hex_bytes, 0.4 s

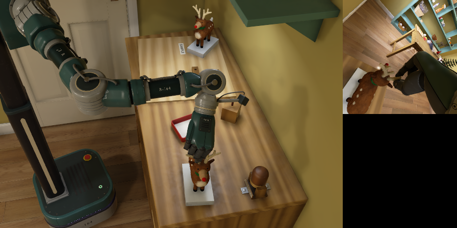R 75 816 606, -24 97 -3, 0 -3 -100, 0, tips 15 35 124, 16 55 126, 6 45 62, -10 43 55, -22 42 51. Base. Camera 1028, 0 72 69, 100 0 0

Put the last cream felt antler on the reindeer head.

800800800800800800E1D8017858037F38907F48007F38348048018267F87FA822800800800
